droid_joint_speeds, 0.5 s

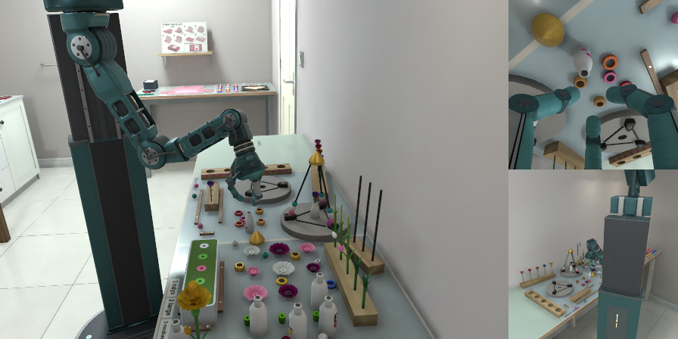R joints -56 20 100 -18 -96 -131, 319 359 110, -22 12 -97, -97 -8 21, 36, tips 0 -26 152, 22 13 152, -23 13 153. Torso joints 724. Base. Camera 1307 -66 620, -85 38 -36, 42 91 -3

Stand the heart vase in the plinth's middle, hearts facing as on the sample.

[-0.08, -0.15, 0.09, -0.07, 0.41, -0.66, 0.76, 0.000, 0.000, 0.000, 0.000, 0.000, 0.000, 0.000, 0.000, 0.000, 0.000, 0.000, 0.000, 0.000]
